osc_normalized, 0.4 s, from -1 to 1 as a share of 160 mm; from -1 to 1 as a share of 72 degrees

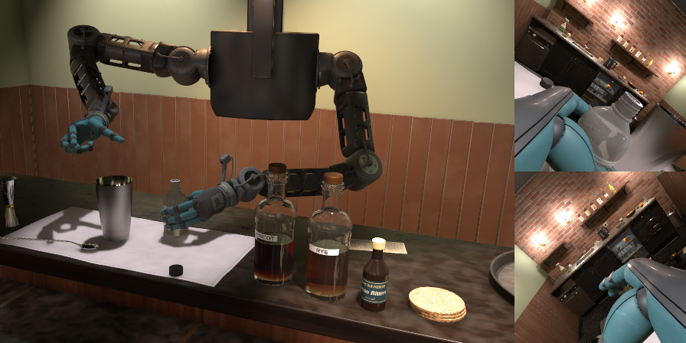R 519 -358 217, 68 69 -25, 71 -70 -1, 96, tips 15 -12 123, 24 106 124, 6 107 125, -10 40 72. L 539 -183 61, 9 -95 -30, -100 -9 -3, 35, tips 15 -19 123, 21 -67 125, 4 -70 125, -12 -75 121. Base. Camera 1756 129 513, -96 -8 -27, -9 100 3

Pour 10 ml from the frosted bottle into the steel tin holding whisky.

[0.042, 0.074, -0.012, 0.000, 0.000, 0.035, -0.77, 0.004, 0.074, 0.009, -0.001, -0.095, 0.005, 0.006, -0.075, 0.000, -0.001, -0.005, -0.023, 0.000, 0.000, 0.000, 0.000, 0.000, 0.000, 0.58, 0.000, 0.000, 0.000, 0.000, 0.000, 0.000, 0.000, 0.000, 0.000, 0.000, 0.000, 0.000, 0.000, 0.000, 0.000]
